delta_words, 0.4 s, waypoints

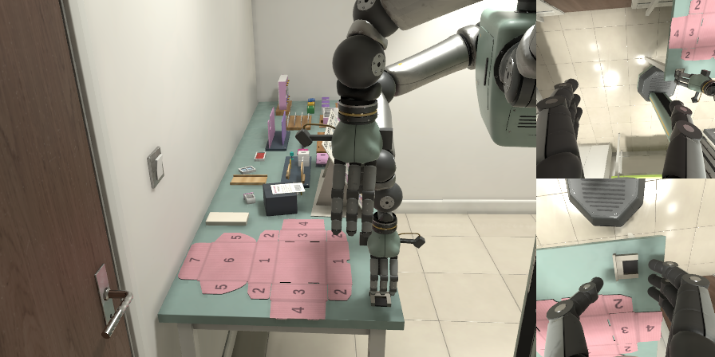R 249 747 1054, 0 100 0, -14 0 -99, 65, tips 0 -42 145, 23 41 146, 0 41 146, -23 41 146. L 127 374 741, 0 100 0, 25 0 97, 126, tips 0 76 145, 23 -74 147, 0 -74 147, -23 -74 147. Base. Camera 814, -2 40 92, 100 5 0

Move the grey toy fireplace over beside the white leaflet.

R down 53 away 2 tipaway 1 open 1t500500500i500501500m500501500r500501500 L right 0 tipaway 0 B500500500
